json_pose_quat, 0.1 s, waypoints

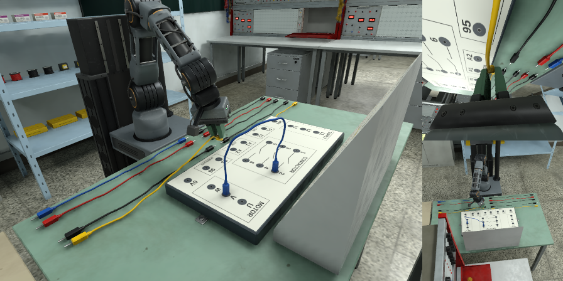R 456 -49 95, 1 33 -94, -92 -37 -14, 12. Base. Camera 906 -589 431, -59 66 -46, 76 64 -5
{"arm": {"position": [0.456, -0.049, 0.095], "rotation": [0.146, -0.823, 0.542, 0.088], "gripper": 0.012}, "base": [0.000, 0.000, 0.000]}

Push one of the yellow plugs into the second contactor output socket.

{"arm": {"position": [0.503, -0.048, 0.103], "rotation": [0.045, -0.882, 0.468, -0.024], "gripper": 0.000}}
